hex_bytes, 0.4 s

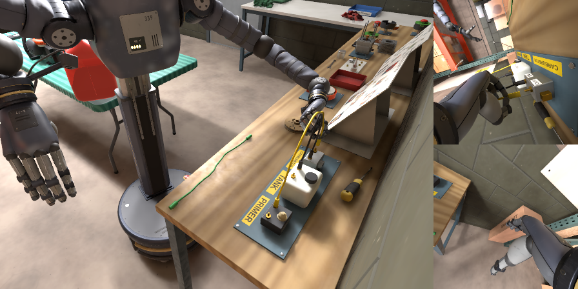R -294 355 350, 0 100 0, 56 0 -83, 96, tips 15 -12 123, 21 106 124, 4 106 125, -13 107 122, -28 104 102. L 331 512 652, 32 37 -87, 91 12 39, 0, tips 18 -37 106, 19 -52 108, 7 -45 62, -10 -43 56, -22 -42 51. Base. Camera 626, 0 63 77, 100 0 0

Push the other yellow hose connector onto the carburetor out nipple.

80080080080080080000080080080080080080080080080080080080080080080080580080E8047DF80FFFF800800800800800800800800800800800800800800800800800800
